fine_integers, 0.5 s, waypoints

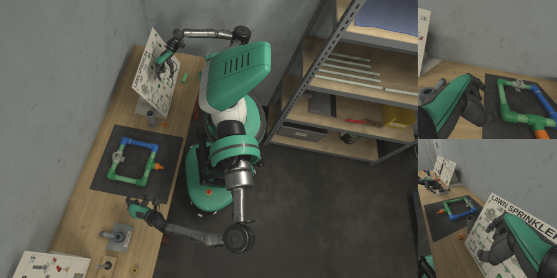R 295 -328 218, -6 50 -86, 96 26 8, 29, tips 15 16 124, 15 77 126, 6 44 74, -10 40 66, -22 39 59. L 475 255 101, 7 -77 -64, -100 -1 -9, 30, tips 15 -16 124, 15 -78 125, 7 -43 74, -10 -40 66, -21 -39 59. Base. Camera 260 549 1305, -12 -41 -90, -99 14 7
29481,-32795,21773,-16325,-21783,-5320,2939,1516,1599,12443,1517,7697,12591,641,4380,7381,-1026,4043,6579,-2163,3883,5933,47491,25458,10115,16951,-17529,8911,3008,1476,-1554,12429,1456,-7802,12507,667,-4321,7386,-975,-3997,6594,-2149,-3935,5909,0,0,0

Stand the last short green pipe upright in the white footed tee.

29484,-32763,21784,-16330,-21784,-5323,2948,1535,1556,12443,1511,7707,12592,570,4400,7426,-1031,4050,6587,-2136,3877,5931,47477,25474,10095,16952,-17519,8911,3012,1486,-1533,12429,1457,-7820,12509,668,-4345,7307,-979,-4006,6531,-2145,-3938,5887,-2685,-7189,-489
